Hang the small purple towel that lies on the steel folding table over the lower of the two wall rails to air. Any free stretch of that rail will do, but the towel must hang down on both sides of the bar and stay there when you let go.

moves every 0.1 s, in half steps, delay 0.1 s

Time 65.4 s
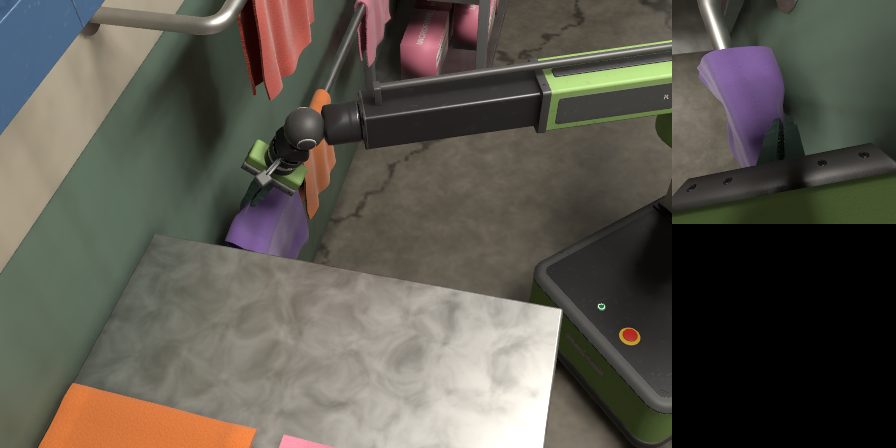C551 R432792506451586514418449524005e490735500

hold
R500502500499500498500
hold
hold
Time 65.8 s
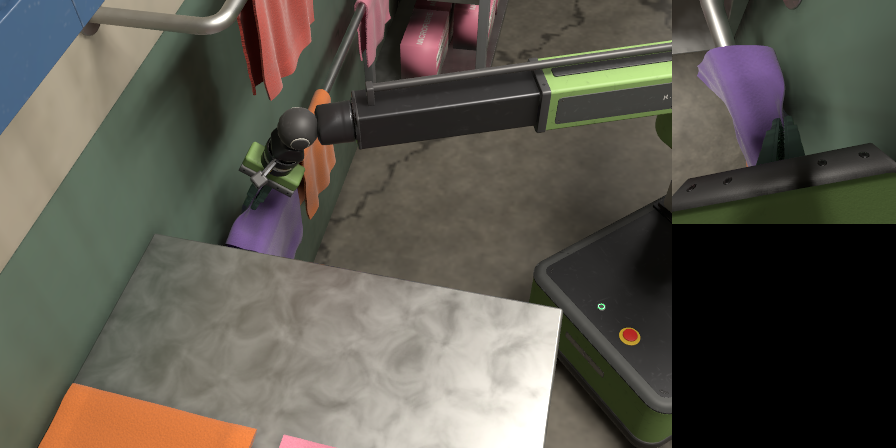C551 R432793506452587514416451524005e489735500

hold
hold
hold
hold
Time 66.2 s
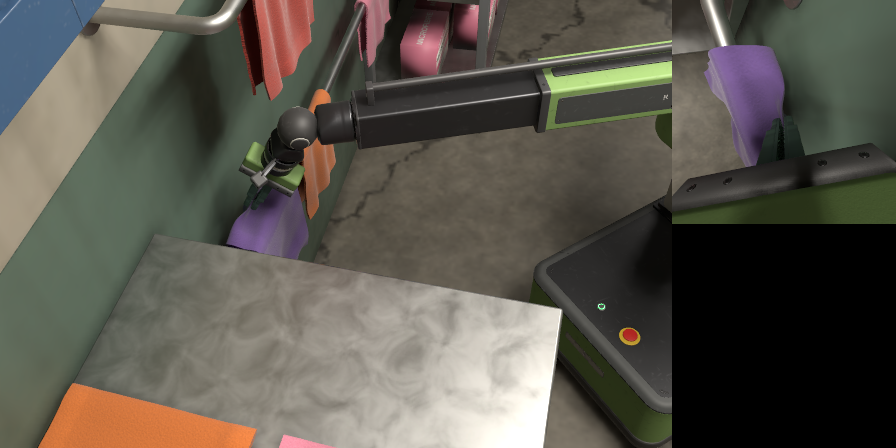C551 R432793506452587514416451524005e489735500

hold
hold
hold
hold
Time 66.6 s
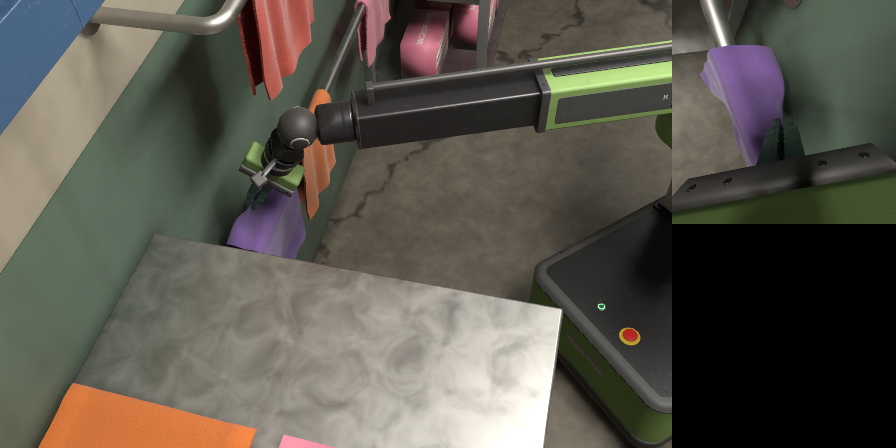C551 R432793506452587514416451524005e489735500

hold
hold
hold
hold
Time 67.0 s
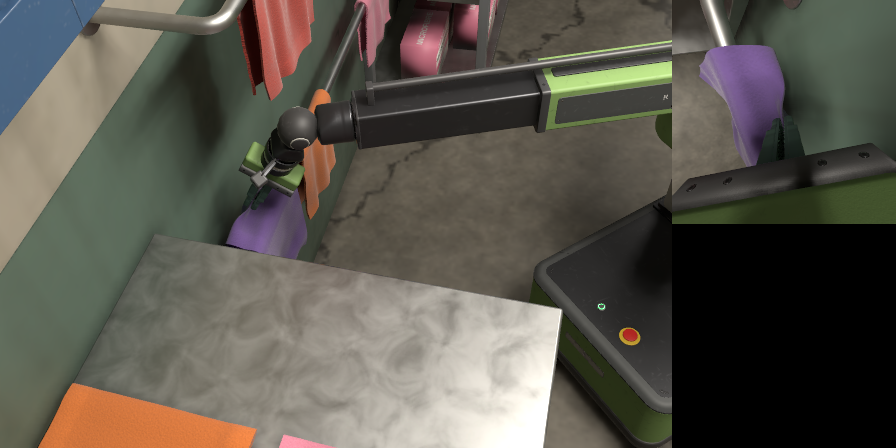C551 R432793506452587514416451524005e489735500

hold
hold
hold
hold
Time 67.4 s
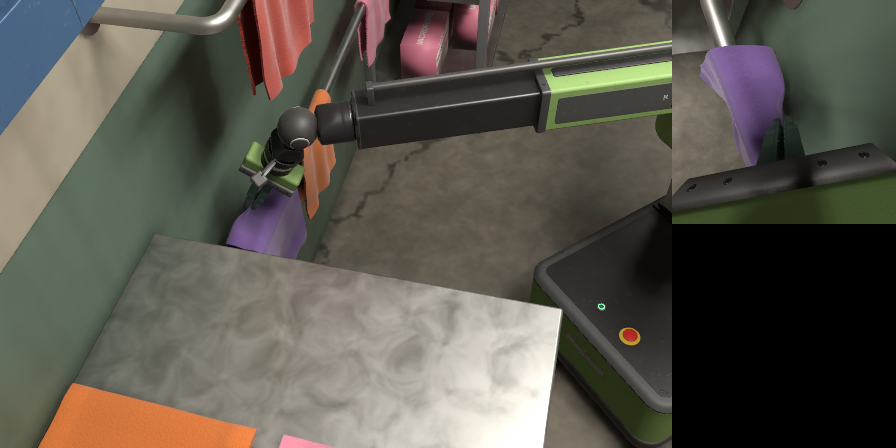C551 R432793506452587514416451524005e489735500

hold
hold
hold
hold
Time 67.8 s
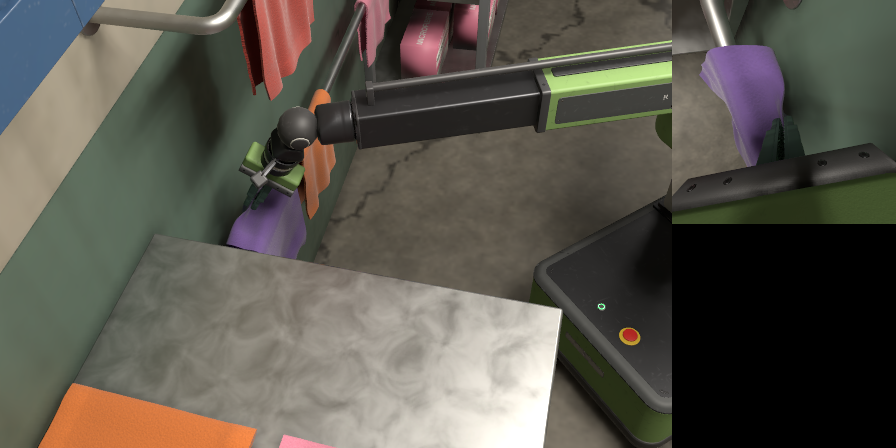C551 R432793506452587514416451524005e489735500

hold
hold
hold
hold
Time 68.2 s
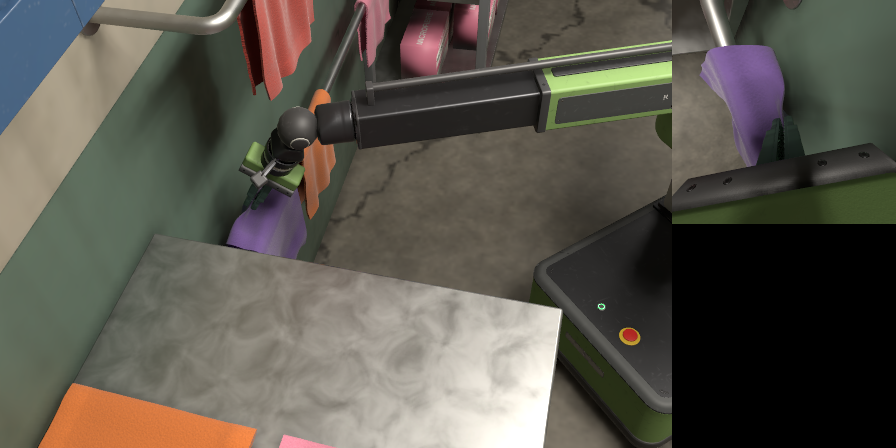C551 R432793506452587514416451524005e489735500

hold
hold
hold
hold
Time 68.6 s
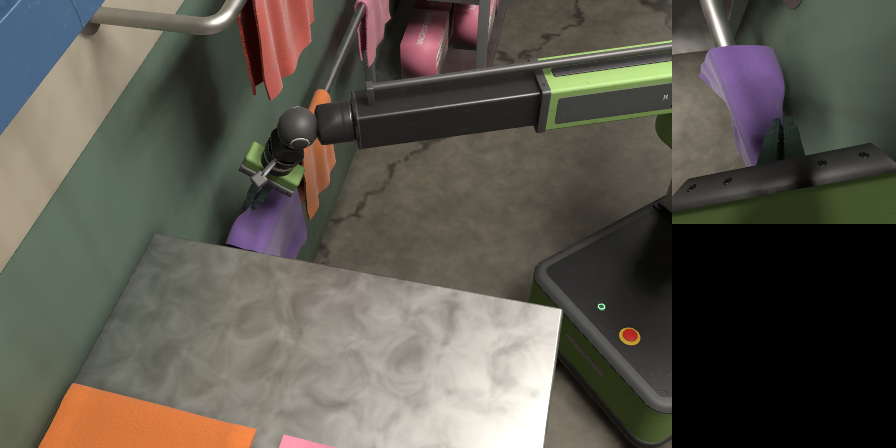C551 R432793506452587514416451524005e489735500

hold
hold
hold
hold
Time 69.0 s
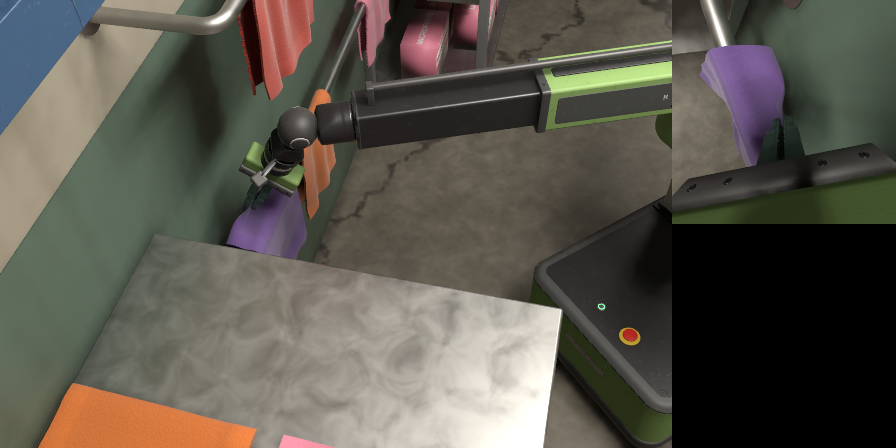C551 R432793506452587514416451524005e489735500

hold
hold
hold
hold
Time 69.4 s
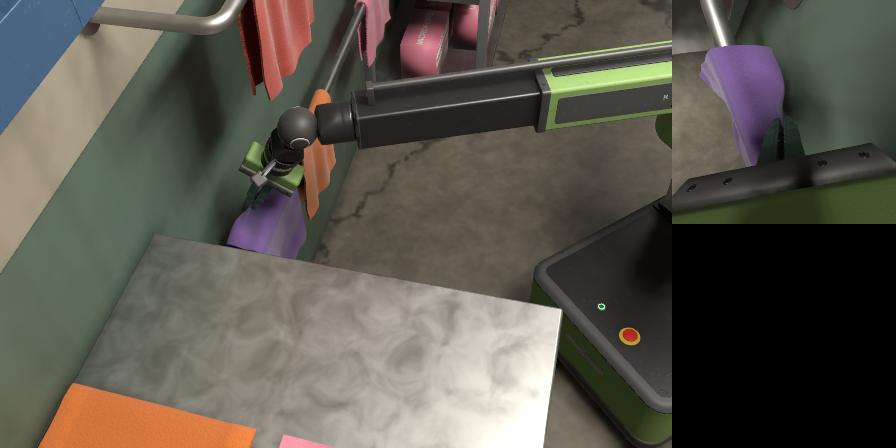C551 R432793506452587514416451524005e489735500

hold
hold
hold
hold
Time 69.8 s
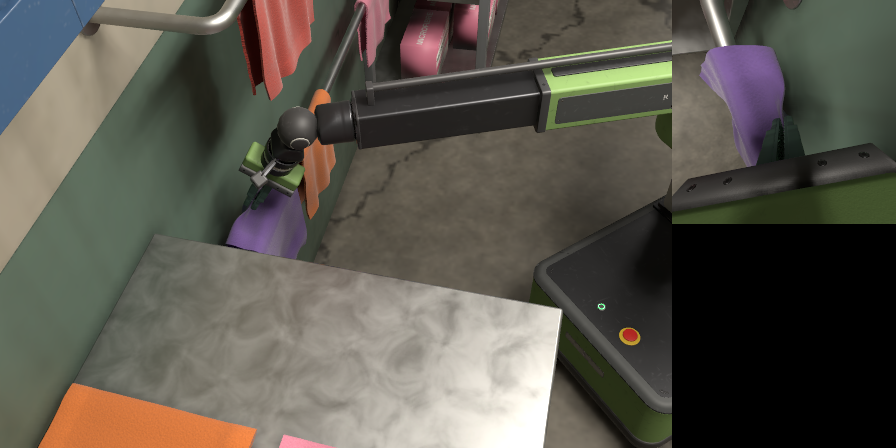C551 R432793506452587514416451524005e489735500

hold
hold
hold
hold
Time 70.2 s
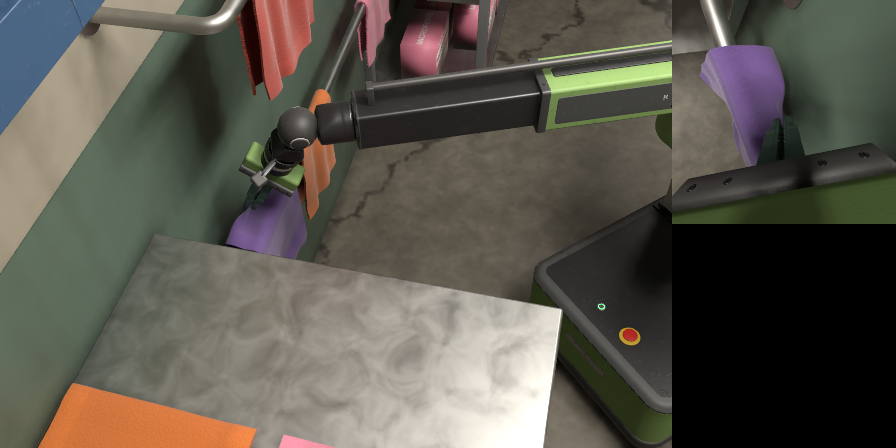C551 R432793506452587514416451524005e489735500

hold
R500500500500500500523
hold
hold
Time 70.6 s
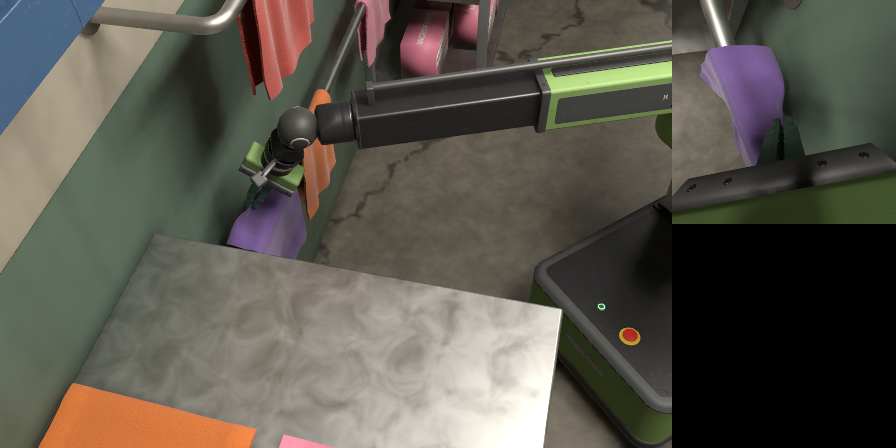C551 R432793506452587514416450524012e489735500

hold
hold
R500492500501500506500
R498482501504500513507
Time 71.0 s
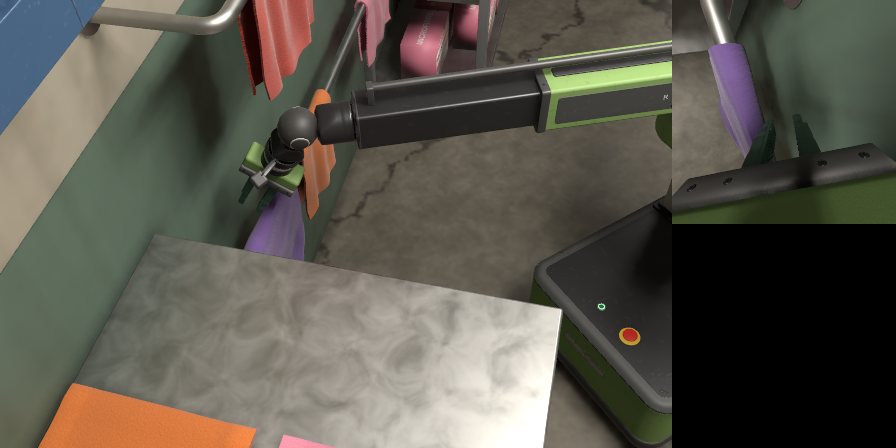C551 R432793506452587514416450524028e490735500

R500466500508500525500
R504452498510500533506
R512440496511500539500
R523434493512500541507
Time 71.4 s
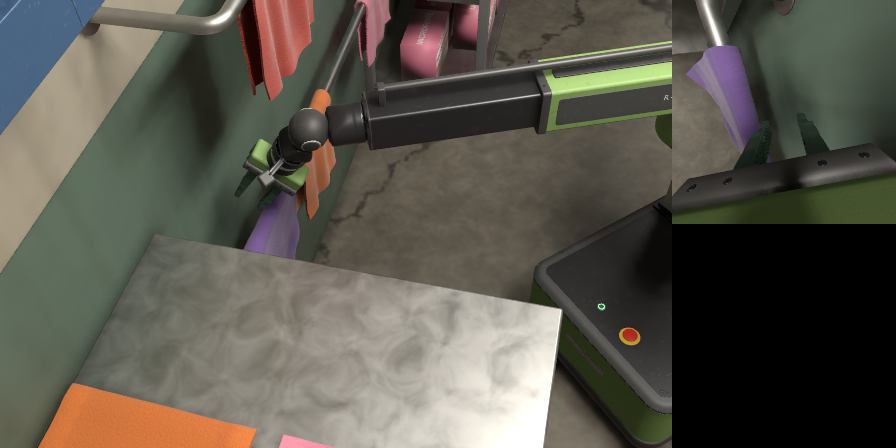C551 R433788506441579517424438522041e499735498

R547432486513500538500
R572436479511500535505
R594446473510500529500
R606456467506500521505
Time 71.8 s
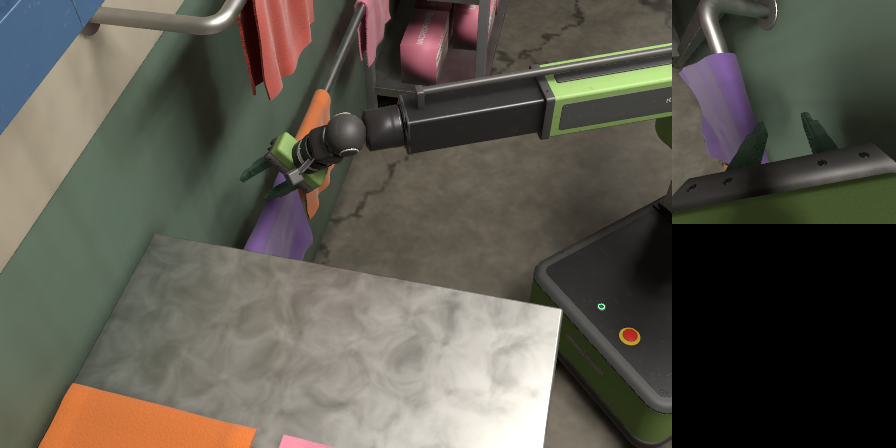C551 R441777504425563521439422517053e519735493

R613468466505500515500
R615476465504500512500
R606484470
R589492473
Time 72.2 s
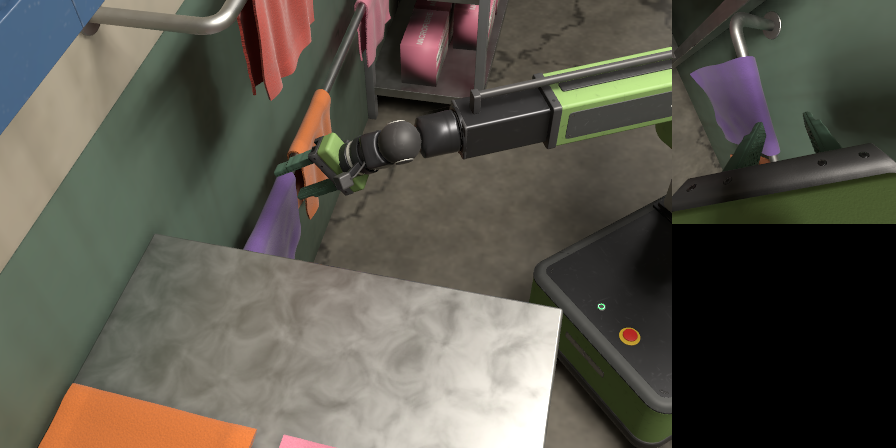C551 R460772499420555523447416515058e540735488

R559498484
R531500491500500500503
hold
hold
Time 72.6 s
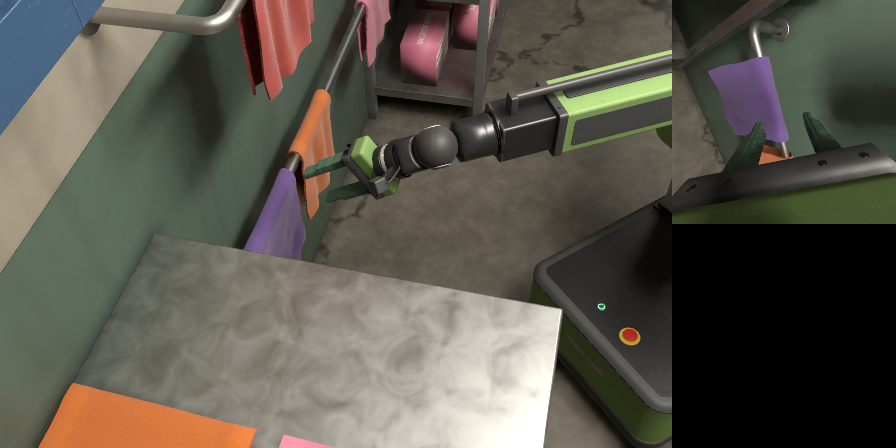C551 R469771496419554523448416515061e548735487

hold
hold
hold
hold
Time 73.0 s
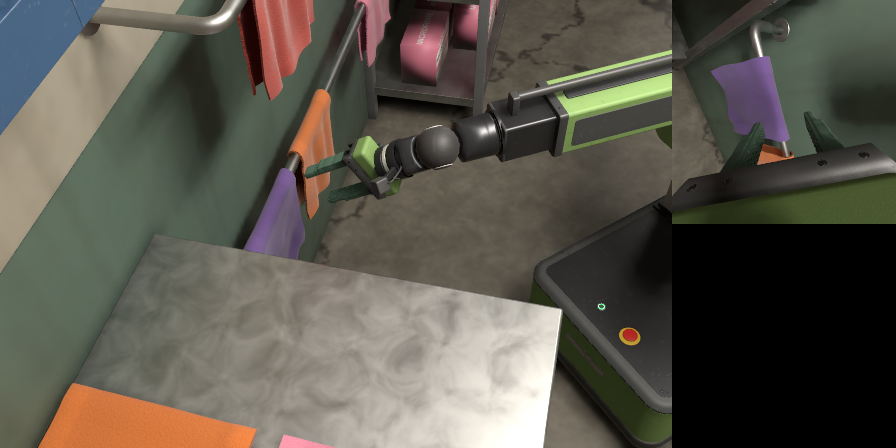C551 R469771496419554523448416515061e548735487

hold
hold
hold
hold
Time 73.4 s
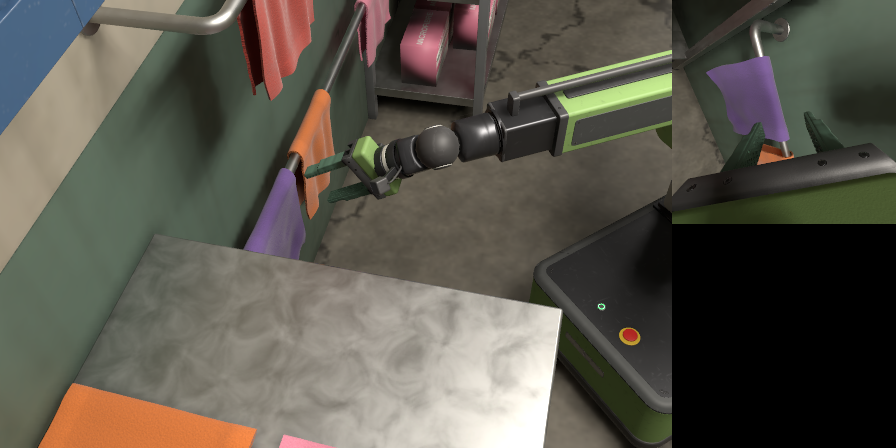C551 R469771496419554523448416515061e548735487

hold
hold
hold
hold
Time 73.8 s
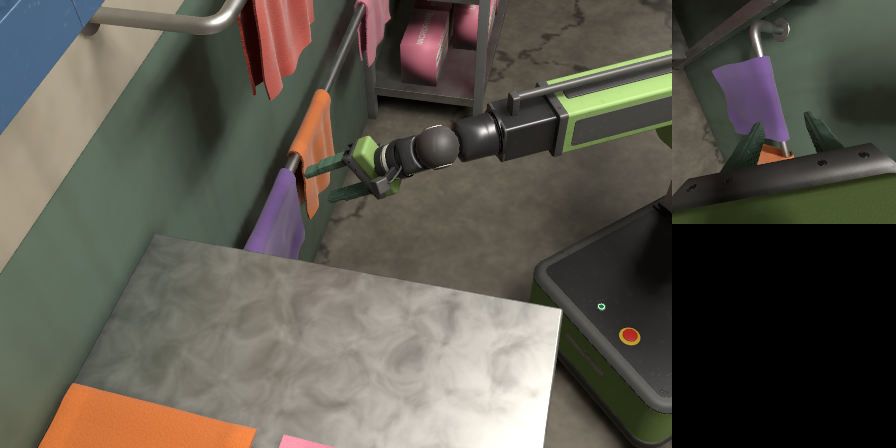C551 R469771496419554523448416515061e548735487

hold
hold
hold
hold
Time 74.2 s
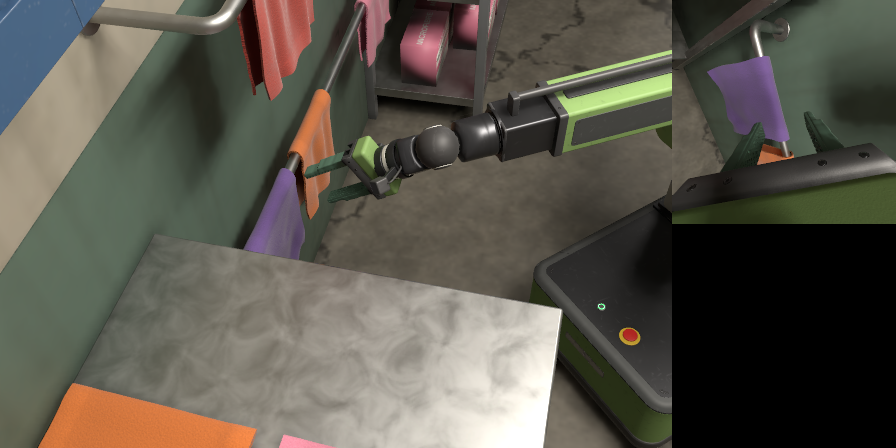C551 R469771496419554523448416515061e548735487

hold
hold
hold
hold
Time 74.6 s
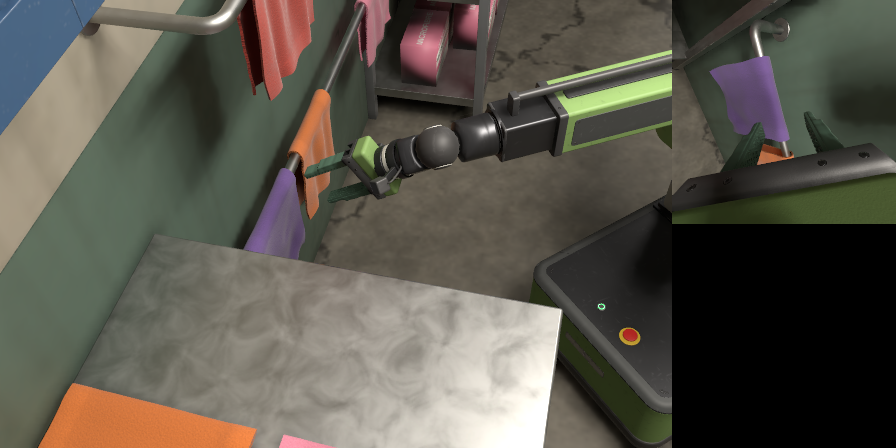C551 R469771496419554523448416515061e548735487

hold
hold
hold
hold
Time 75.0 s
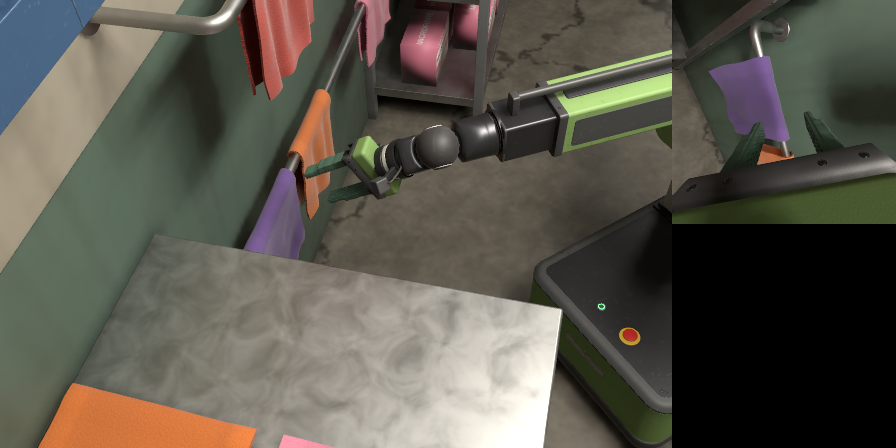C551 R469771496419554523448416515061e548735487

hold
hold
hold
hold
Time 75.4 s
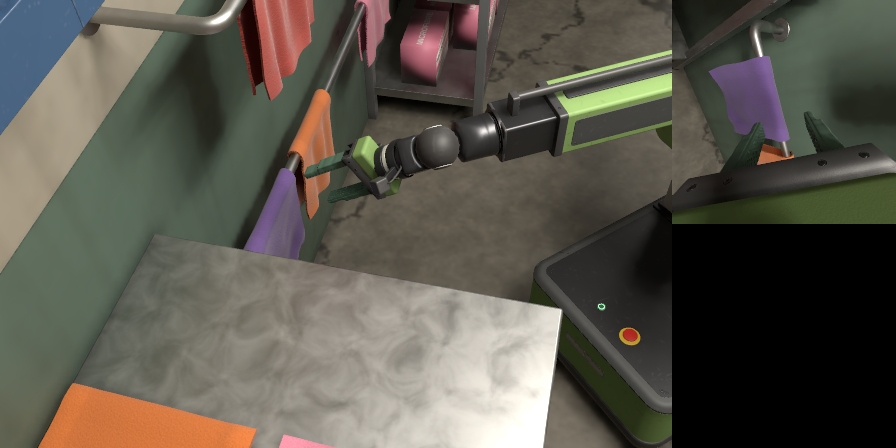C551 R469771496419554523448416515061e548735487

done
